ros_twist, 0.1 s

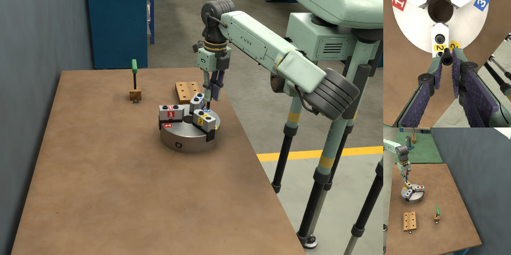R 500 55 1010, 0 -1 -100, -87 -50 0, 14. Base. Camera 745 1013 1544, -16 -82 -55, -99 16 5

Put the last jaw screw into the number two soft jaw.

twist: {linear: {x: 0.005, y: 0.056, z: -0.053}, angular: {x: 0.00, y: 0.00, z: 0.00}}
gripper: {position: 0.010}
cmd_vel: {linear: {x: 0.000, y: 0.000}, angular: {z: 0.00}}
